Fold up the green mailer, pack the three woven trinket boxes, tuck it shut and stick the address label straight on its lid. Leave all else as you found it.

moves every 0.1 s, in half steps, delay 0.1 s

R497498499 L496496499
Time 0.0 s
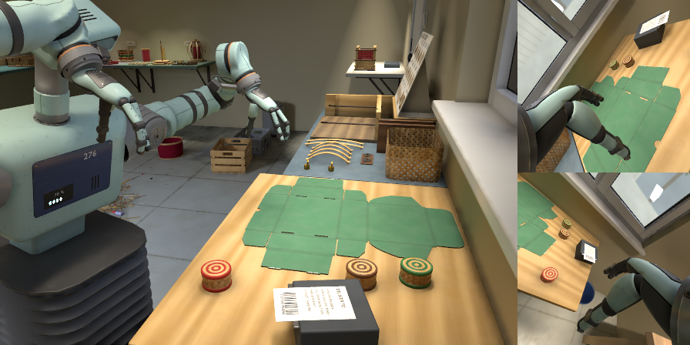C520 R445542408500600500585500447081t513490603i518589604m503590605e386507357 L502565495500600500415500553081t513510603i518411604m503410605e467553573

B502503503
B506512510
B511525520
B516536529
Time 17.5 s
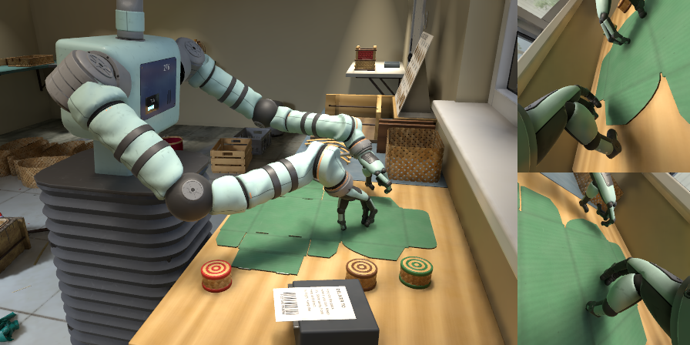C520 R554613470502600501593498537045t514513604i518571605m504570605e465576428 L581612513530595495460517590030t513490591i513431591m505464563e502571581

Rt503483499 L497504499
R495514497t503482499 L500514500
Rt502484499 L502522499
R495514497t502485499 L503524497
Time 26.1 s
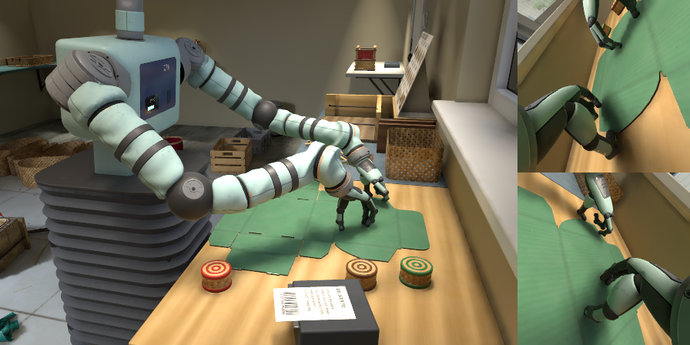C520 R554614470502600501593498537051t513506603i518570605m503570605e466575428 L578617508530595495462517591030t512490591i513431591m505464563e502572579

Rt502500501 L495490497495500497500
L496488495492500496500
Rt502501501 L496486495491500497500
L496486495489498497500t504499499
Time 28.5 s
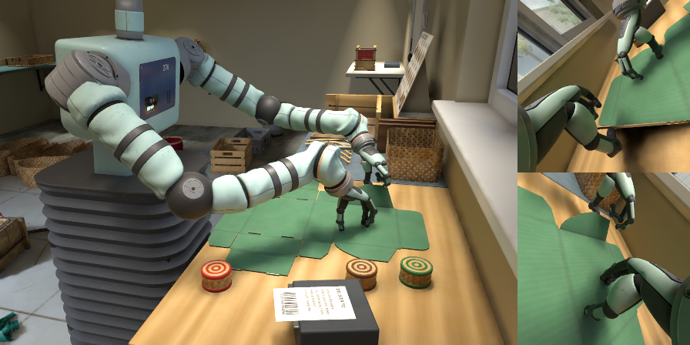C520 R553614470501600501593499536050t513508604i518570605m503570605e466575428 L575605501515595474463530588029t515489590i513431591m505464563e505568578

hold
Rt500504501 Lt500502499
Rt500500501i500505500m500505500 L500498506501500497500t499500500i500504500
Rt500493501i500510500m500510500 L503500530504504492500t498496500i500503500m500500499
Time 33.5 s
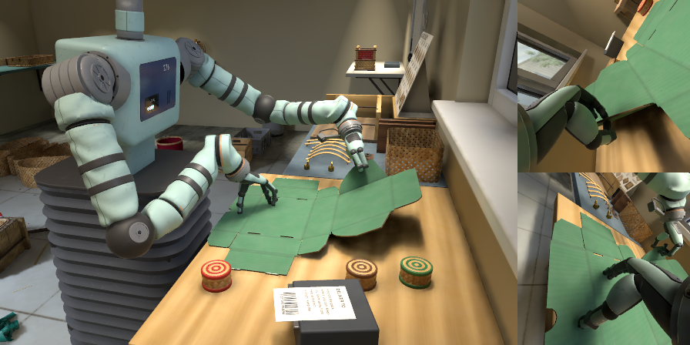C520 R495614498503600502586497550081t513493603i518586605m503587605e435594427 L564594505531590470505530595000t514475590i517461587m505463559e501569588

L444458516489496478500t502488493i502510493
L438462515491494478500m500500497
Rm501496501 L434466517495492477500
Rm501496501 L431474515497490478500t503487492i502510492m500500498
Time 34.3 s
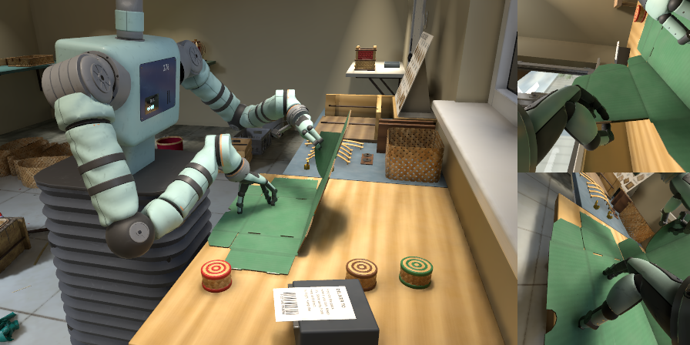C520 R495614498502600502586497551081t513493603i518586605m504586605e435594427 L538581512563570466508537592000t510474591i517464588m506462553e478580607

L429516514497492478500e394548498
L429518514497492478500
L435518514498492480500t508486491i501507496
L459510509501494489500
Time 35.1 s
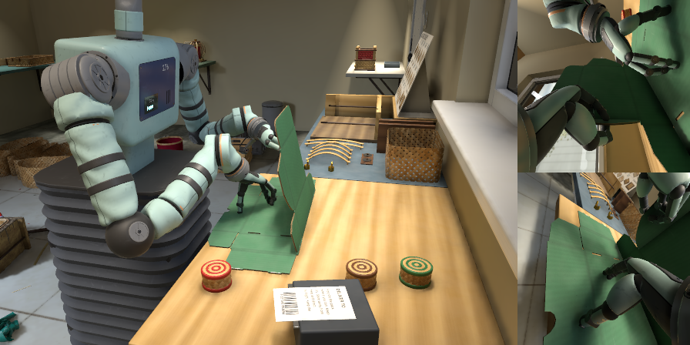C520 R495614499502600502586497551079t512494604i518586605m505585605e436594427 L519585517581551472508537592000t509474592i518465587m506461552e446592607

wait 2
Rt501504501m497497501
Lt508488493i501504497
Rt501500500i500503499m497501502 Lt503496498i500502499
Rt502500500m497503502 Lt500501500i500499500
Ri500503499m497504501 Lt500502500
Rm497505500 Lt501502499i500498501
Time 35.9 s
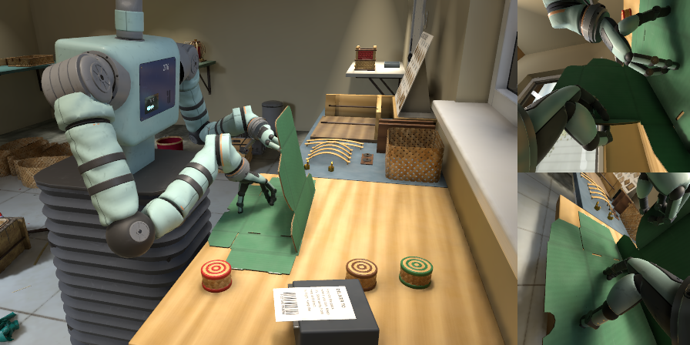C520 R495614499502600502586497551079t512494603i518588605m504584606e436594427 L519585517581551472508537592000t508475592i517465587m506461552e446592607

Rt503500500m497505500 Lt501502499i500497502
Rm497505500 Lt502504498i499492502m500500502
Rm498505500 Lt504508498i499483503m500503504
Rm498505500 Lt505513498i498479502m500502506
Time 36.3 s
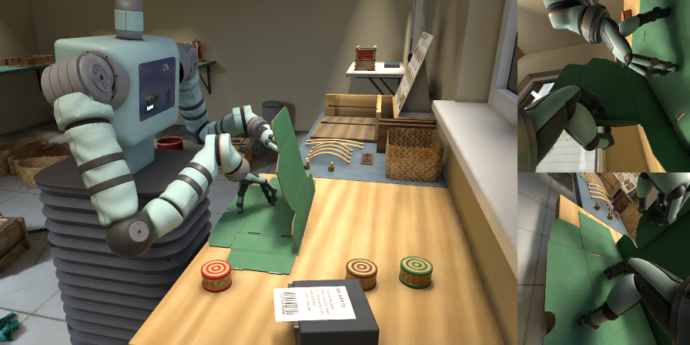C520 R495614499502600502586497551081t512495603i518589604m503588606e436594427 L519585517581552472508537592005t508479592i517461589m506462553e447592607

Lt505512498i497481502m500501506
Rt503500500 Lt503511498m500500505
Rm500503499 Lt502508498i498494500m500500504
hold
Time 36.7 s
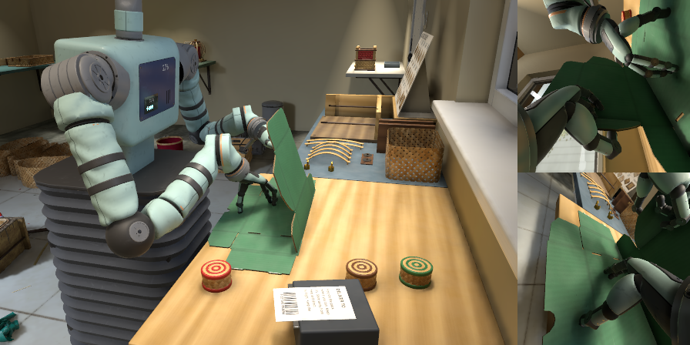C520 R495614499502600502586497551081t513495603i518589604m502590606e436594427 L519585517581552472508537592028t513492591i515439592m506464560e447592607

Lt502502497
hold
Rm500501500 Lt500497498
Rm501501500 Lt499494499
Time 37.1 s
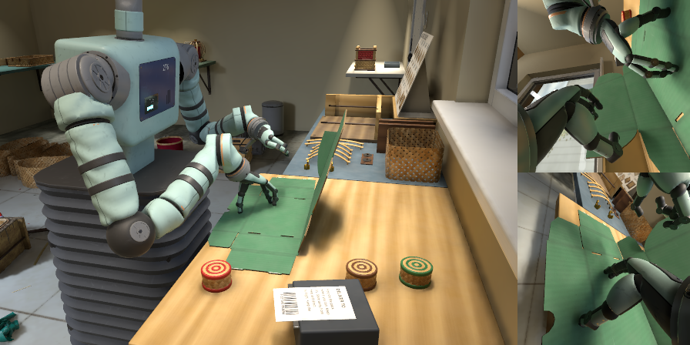C520 R495614498501600501586498551081t513494603i518589604m502591605e436594427 L519585517581552472508537592032t514494591i514437591m506464562e447592607

Lt500494499
Lt500494499
Rm501500501
hold
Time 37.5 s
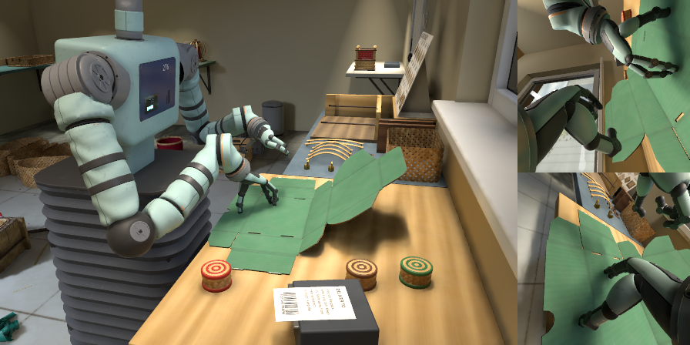C520 R495614498501600501586498551081t514494603i518589604m503591605e436594428 L519585517581552472508537592025t514488590i514436591m506464562e447592607

Lt500499500
hold
Rm501499501
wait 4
Rt501500500m501499500
hold
Rm502498500
hold
hold
Rm501498501
hold
Rm501497502
hold
hold
hold
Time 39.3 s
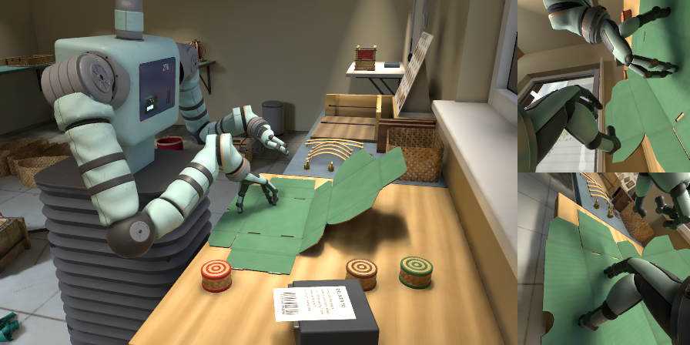C520 R495614498502600502586498551081t514494603i518589604m503590605e436594428 L519585517581552472508537592022t514485590i514436591m506464562e447592607

Rt500501501
hold
Rm501497501
Rt500501500
hold
hold
Rm501496501
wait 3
Rt499501500m501496500
hold
hold
L496494501501500502500
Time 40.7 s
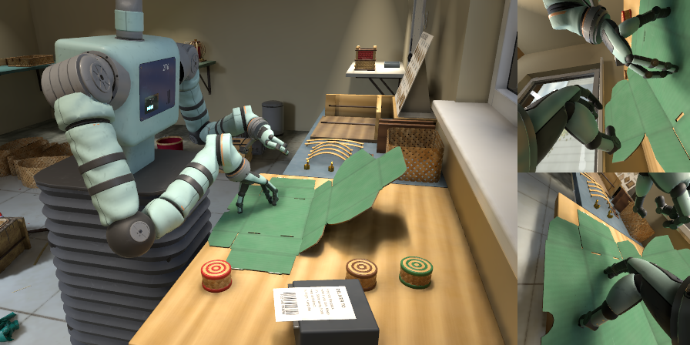C520 R495614498501600501586498551081t514494603i518589604m503590605e436594428 L519585517581552472508537592022t514485590i514436591m506464562e447592607

L486484515502500508500
R497502497m501496502 L482478531507500515500
R499468490500502500500m501495502 L500484540512500524500
R502430474502506499500 L520494544513502529500
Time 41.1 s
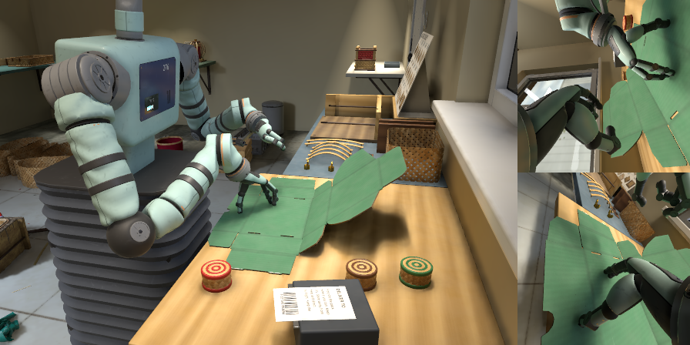C520 R495613498501600501586499550081t513494603i518589604m504589605e436594428 L517583522576560474505535594022t514485590i514436591m506464562e448590611

R507434443504514501500t500497501m500501500 L532498547517502533500
R510462413505522503500t500496501m499503499 L533500546517500533500e568434543
R512480398507524502500 L533500544517500533500e560434536
R513486395506526500500t500498499m499502499 L535500544517500533500
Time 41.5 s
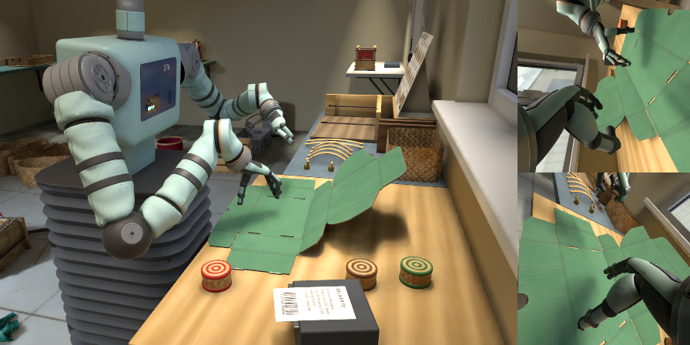C520 R498602484500600505592498539081t513491604i518589604m504588606e435592422 L523584533558579482498524597022t514485590i514436591m506464562e462577621

R513488395504526501500 L535500544515500533500
R514490397505526503500t500499500 L535502545515500535500
R516488397507526502500 L535502545517500534500
R515488395507526502500 L535500544517500533500
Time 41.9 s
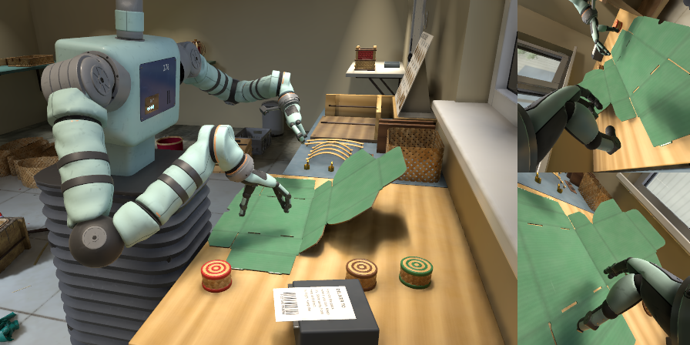C520 R501600461500599510598498520081t513489603i518589604m503589605e427588410 L531585543536593492494511599022t514485590i514436591m506464562e474561628

R513488395505526503500 L535500544515500533500
R512488404504524501500 L533502544515500533500
R507492441502516499500 L533502544517502533500
R500498481500506500500 L532502542516500531500
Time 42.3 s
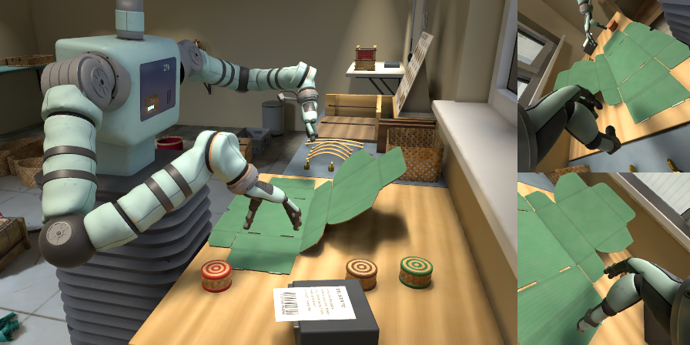C520 R504598439501599514600498502081t513490603i518589604m503590605e420582401 L538586553511599503493498600022t514485590i514436591m506464562e483550627

R498498501 L519500526508500518500
hold
L498498501502500499500
hold
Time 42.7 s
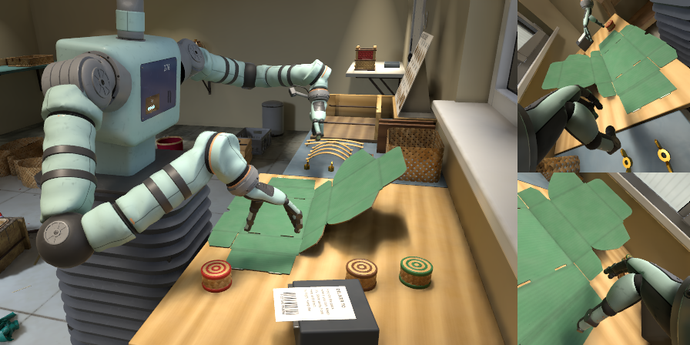C520 R504598439501599514600499501081t513490603i518589604m503590605e419581400 L541587558499600508495492600022t514485590i514436591m506464562e488546625

B499500500
B490501499
B475502497
L489492504 B462503496
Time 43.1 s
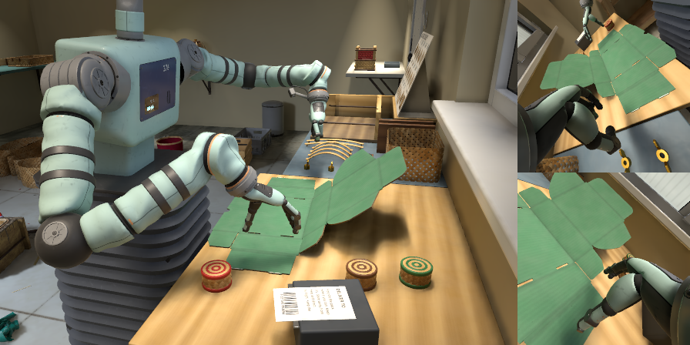C520 R503599439501599515600499501081t513490603i518589604m503590605e417581401 L540587558499600509495491599022t514485590i514436591m506464562e487546625

B456503496
B459503496
B471502497
B487501498
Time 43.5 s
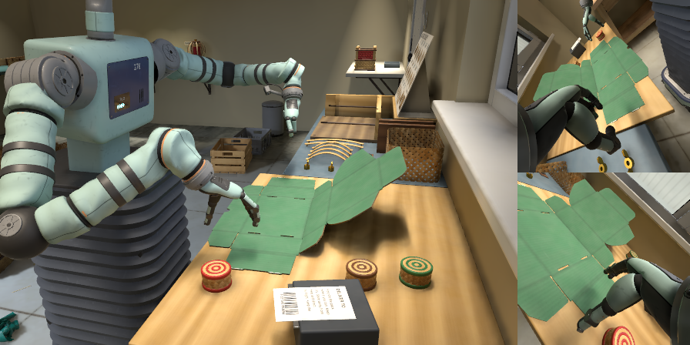C520 R481597445503599514600497499081t513490603i518589604m503590605e399581406 L520585564501600509496491600022t514485590i514436591m506464562e471546630

hold
hold
hold
hold
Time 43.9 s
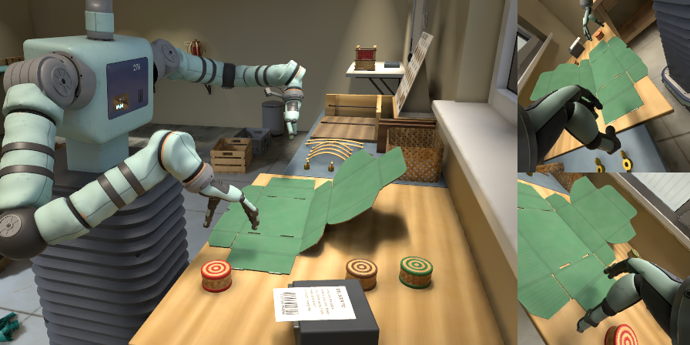C520 R483599444501599515600499499081t513490603i518589604m503590605e396581407 L522587563499600509496491600022t514485590i514436591m506464562e469546630

hold
L494496502500500500500
hold
hold
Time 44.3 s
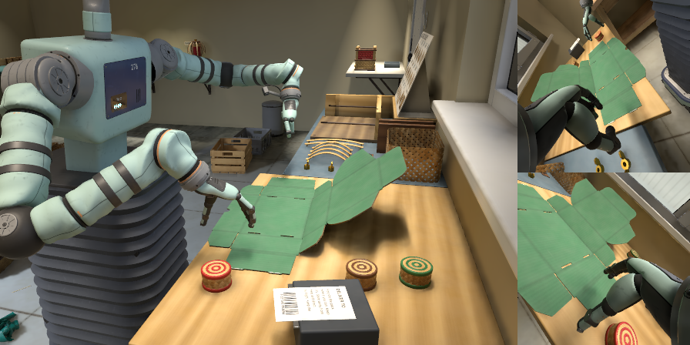C520 R481597445502599514600498499081t513490603i518589604m503590605e396581407 L520586563500600509496491600022t514485590i514436591m506464562e469546631

hold
Lt496496502i503505503m499504501
Lt499483499i504506503m499500505
Lt499481500i503506503m499497508
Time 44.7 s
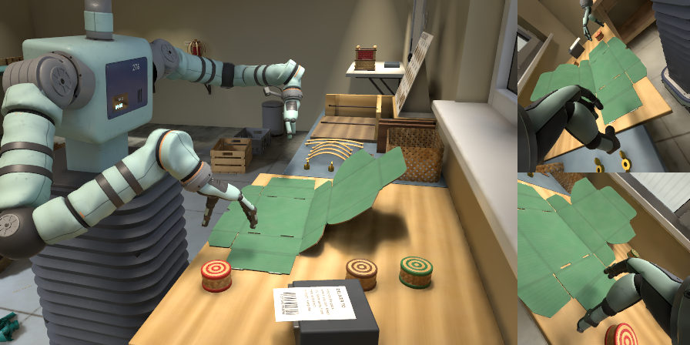C520 R482598445502599514600498499081t513490603i518589604m503590605e396581407 L521587563499600509496491600019t512483591i515439593m505466563e469546630

Lt502479497i502493503m500497509
Lt503480495i501487503m500496509
Lt504481493i502487502m500495508
Lt504481491i501487501m499494508
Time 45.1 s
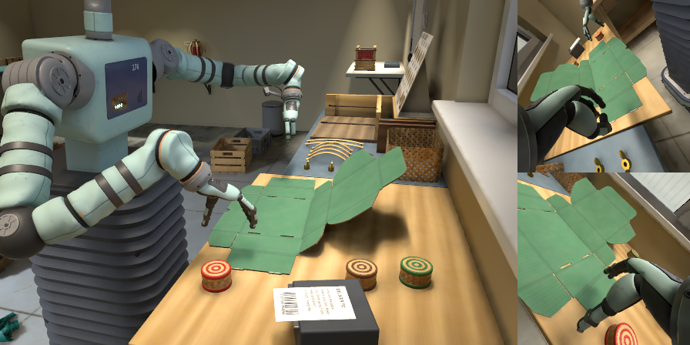C520 R482598445502599514600499499081t513490603i518589604m503590605e396581407 L521587563499600509496491600000t514458588i518432597m505462574e469546630

Lt505483489i502486500m499493508
Lt505484487i501486499m499493508
Lt504485487i501486498m499493507
Lt503488489i501486496m500491507
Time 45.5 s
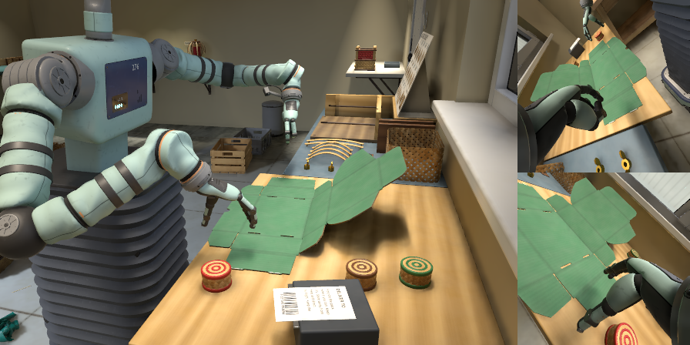C520 R482598445502599514600498499081t513490603i518589604m503590605e396581407 L521587563499600509496491600000t519439577i520416597m504453583e469546630

Li501486495m500490506
R503500497 L505498496t501496498i501487494m501490506
R529516487500498500500 L535504478502494499500t500498501i501490496m500489505
R555532474500494500500 L569510459506490500500t499499502i500493497m500489504
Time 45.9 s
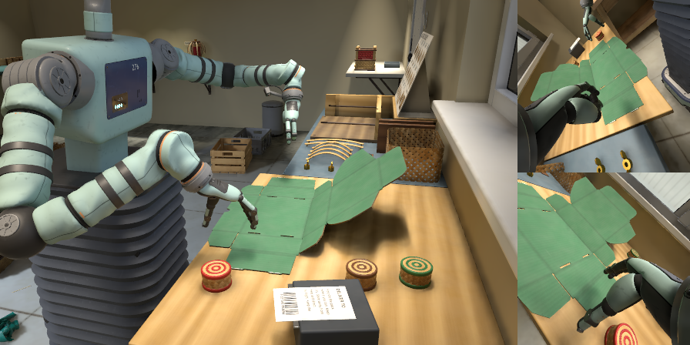C520 R483598444502599514600498499081t513490603i518589604m503590605e396581407 L523587562499600509496491599000t522430570i521399591m504442591e469546630

R562540470499494498500 L586512448508488499500t499500502i500495498m500488504
R556540472499496498500 L587512445508488499500t499500502i500496499m500488503
R536536482 L584512448506488498500t500500501i501496499m500487502
R518532490 L577516452506488498500t498499500i500496499m500487501
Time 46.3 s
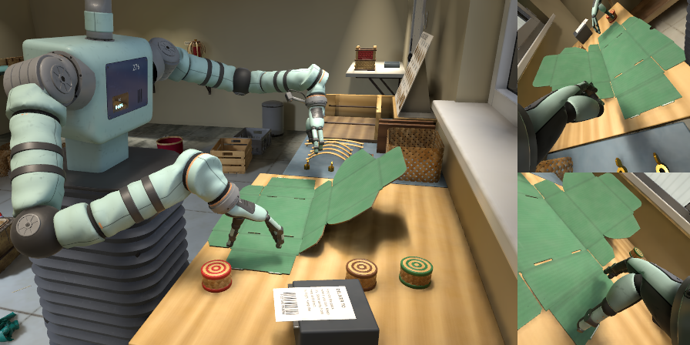C520 R496608438501599514600499503081t513490603i518589604m503590605e403582409 L542591551497599514487486598008t521430573i521392589m504427596e482549614

R505528496 L561530460506492498500t498499499i501496498m500487500
R499524498 L542544466503496497500t497500500i500496498m500486499
R500522500 L526554475t498501501i501496497m500488499
R498522501 L512556479501502497500t498502502i500496497m500491499
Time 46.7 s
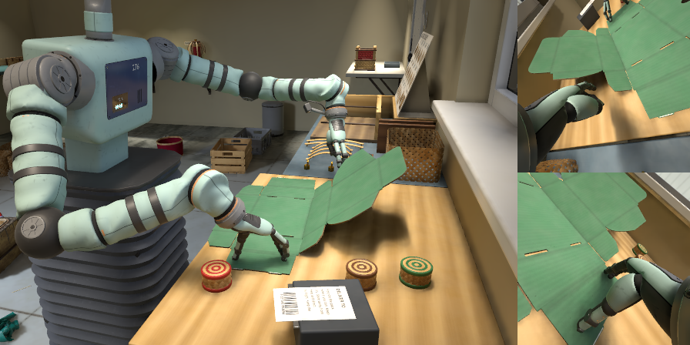C520 R498614437502599514600498503081t513490603i518589604m503589605e404584411 L554599543496599517482483597019t519429572i522387587m504410596e491551596

R496522501499498503500m500501501 L501534462t498502503i500496497m500493500
L492510442501504497500t498503504m500495500
Rm500500502 L489498432t498504504i500497498m500495501
L488492435500504500500t498504505i500497498m500495500
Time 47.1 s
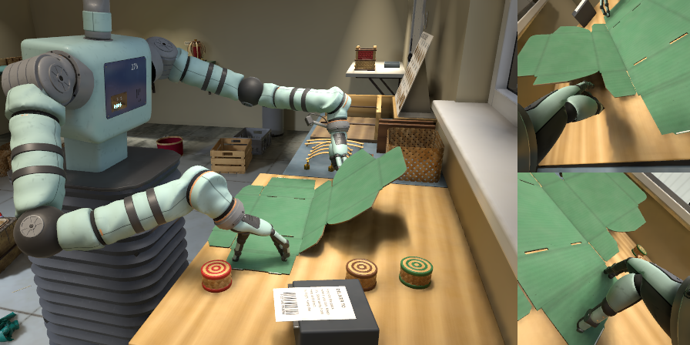C520 R498614437503599513600496504081t513489603i518589604m503590604e403584412 L553605534497598517484482597028t516432576i522382583m504401596e492554587

Rt499500500 L484482449497508499500t499504505i501497498m500495500
Rm500501503 L479472467494512500500t499503504i501497496m500495500
L481470487490520501500t499502504m500495500
L488474502487528500500i501497495m500496500
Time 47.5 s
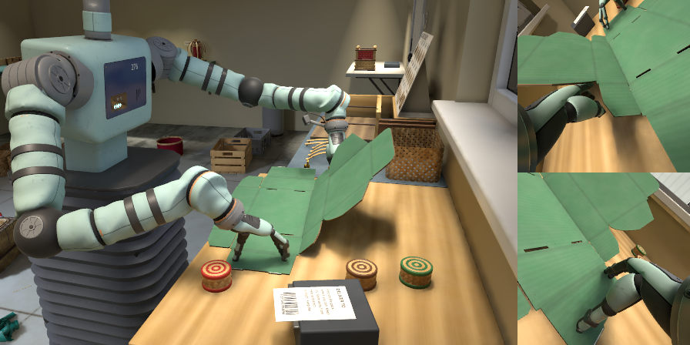C520 R498614437504599513600495504081t513489603i518589604m504589605e403584412 L549601524499599515492485599038t515437581i523379581m504394596e492554583

L492480507485532500500t498501502m500495499
Rt498501500 L489482506486534502500t498501502m500495499
Rm500502501 L477484507488534502500t499501502i501496494m500495499
L465484509490530501500t500500502i502496494m500495499
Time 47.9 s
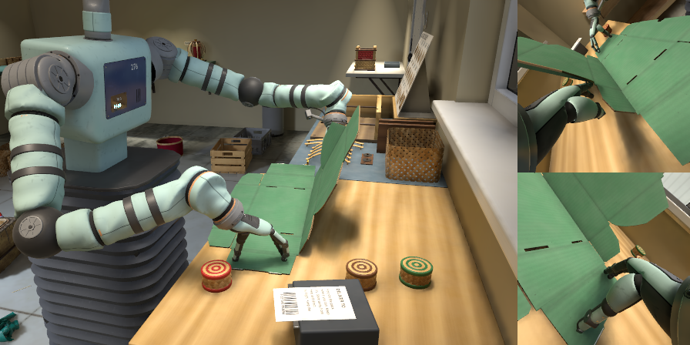C520 R498614437505599513600495503081t513489603i518589604m504589605e403584412 L546597525501600504516496599042t512438584i522378580m504388595e492554584

L453490511502520499500i503496494m500495498
L443498512514510498500t499500501i504497494m500495498
L442508510522498497500t499500502i505497495m500495498
L450514507528488495500i506498496m500496498
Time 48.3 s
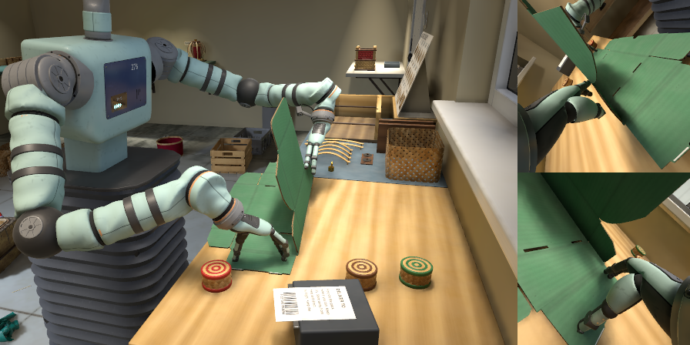C520 R498614437504599513600495503081t511489603i518589604m504589605e403584412 L536596528503600508527491596047t512438586i522375575m503382593e490556592

Rt501502501m499503501 L459518503528482495500i507498496m500495497
L463518501526480496500t500501502i506501500m500495497
L465518501526478496500i502505507m500495497
Rt502502500 L466516500526480496500i497509513m500495496
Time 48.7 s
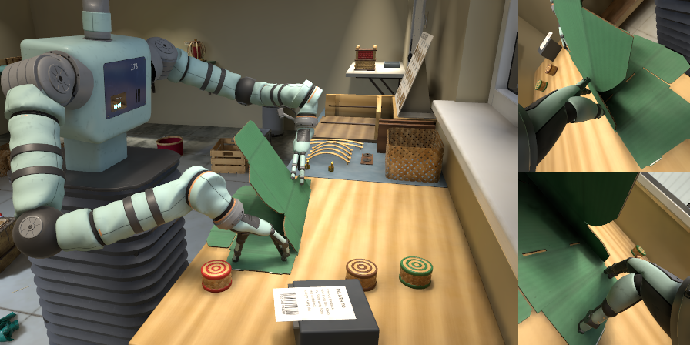C520 R498614437504599513600495504081t511489603i518589604m504589605e403584412 L526600530504596529513471595052t512438589i528373571m503375589e488555597

L481508500516488499500i493509512
L496502499506496500500i491510512
Rt502502501 Lt500499499i492510511m500499499
Li496511511m500499499
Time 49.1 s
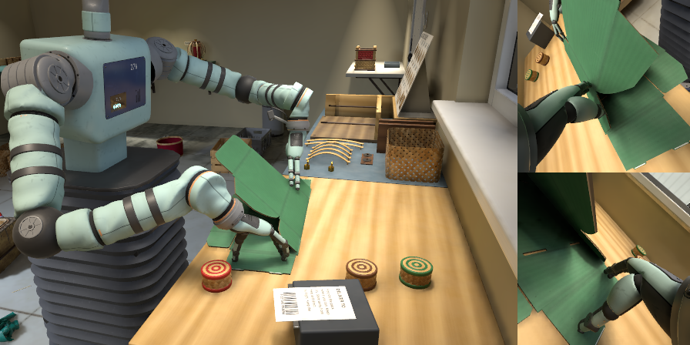C520 R498614437504599513600495504081t512489603i518589604m504590605e403584412 L522601530503593538504462593052t512439589i519378580m503371586e489554597

Rt503502501m498502501 Li502511510
Rt503503501 Li510507507
Li510503503
Rt503504501 Li511498498
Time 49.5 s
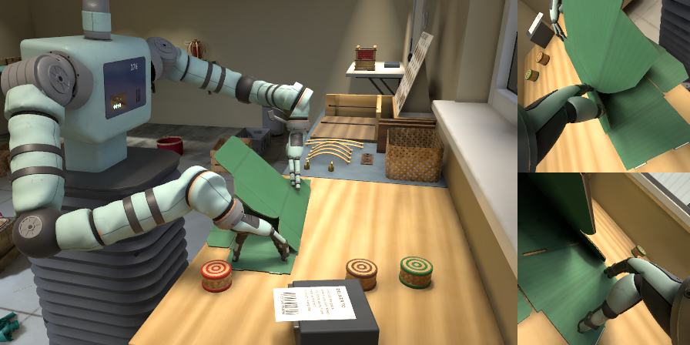C520 R498614437504599513600495504081t512489603i518589604m504590605e403584412 L522601530502593538504462593048t512438588i517384586m503370585e489554597

Li512494493
Rt504505501 Li512492489
Rm497503500 Li512492488
Rt505505501 Li510495491
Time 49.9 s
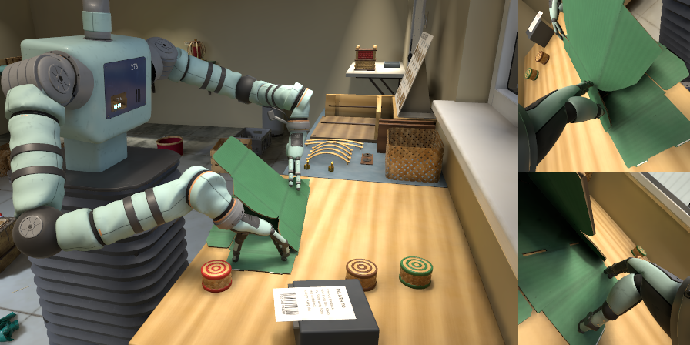C520 R498614437504599513600495504081t511490603i518589604m504590605e403584412 L523601530502592538504462592052t512438588i525377578m503370585e489554597

Li505499498
Rt505504500m497502501 Li499505507
Rt505503500m497501501 Li493508511
Rt505503500 L518490498492510502500i490509512
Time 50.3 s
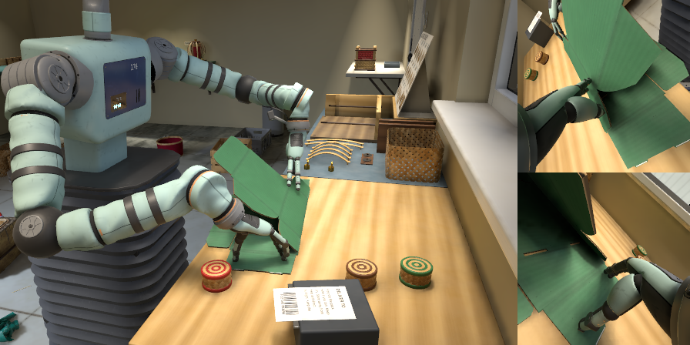C520 R498614437503599513600496505081t512490603i518589604m504591605e403584412 L522601530502592538504462592053t512438588i527375575m503370585e489554597

Rt505503501 L543476497480518504500i488510511
Rt505503501 L551466494471512503500i491511510
Rt506503501m497500501 L546462494469500501500i498506506
L546472492477484501500i507500500
